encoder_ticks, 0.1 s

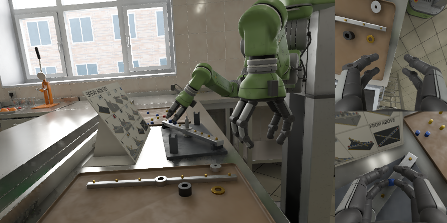R joints -44 3 56 58 107 118 -75, 556 75 83, 58 -20 -79, -34 -94 -2, 9, tips 18 -12 146, 18 12 147, -18 13 146, -18 -13 146. L joints 57 13 82 24 106 164 59, 344 610 149, 0 0 -100, -98 -18 0, 55, tips 19 36 146, 18 -35 146, -18 -36 146, -18 35 146. Torso joints 668. Base. Camera 533 1102 327, 4 -98 -20, -100 -3 -7
1547,2078,2682,2706,3269,3387,1197,9,18,-12,146,18,12,147,-18,13,146,-18,-13,146,2700,2195,2977,2316,3249,3916,2714,55,19,36,146,18,-35,146,-18,-36,146,-18,35,146,668,0,0,2048

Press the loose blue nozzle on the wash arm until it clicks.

1548,2076,2677,2702,3271,3384,1197,9,18,-11,147,18,12,146,-18,14,147,-18,-9,147,2699,2197,2977,2314,3248,3917,2715,55,19,35,146,18,-35,146,-18,-36,146,-18,36,146,667,0,0,2048
